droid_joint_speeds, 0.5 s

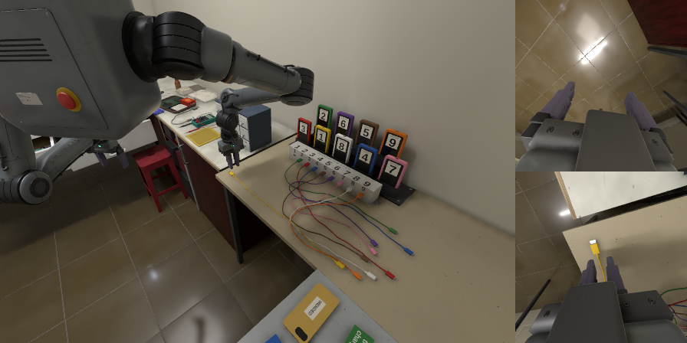R joints 55 47 -91 110 -72 -31 104, 334 -213 63, 0 0 -100, 71 -71 0, 22. L joints -31 -2 8 129 14 -98 -22, 247 305 85, 0 0 -100, 0 -100 0, 94. Torso joints 487. Base. Camera -455 -503 672, 76 18 -62, 19 -98 -5

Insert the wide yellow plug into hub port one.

[-0.01, -0.05, -0.02, -0.02, 0.01, -0.03, -0.08, 0.77, 0.00, 0.00, 0.00, 0.00, 0.00, 0.00, 0.00, 0.00, 0.000, 0.000, 0.000, 0.000]
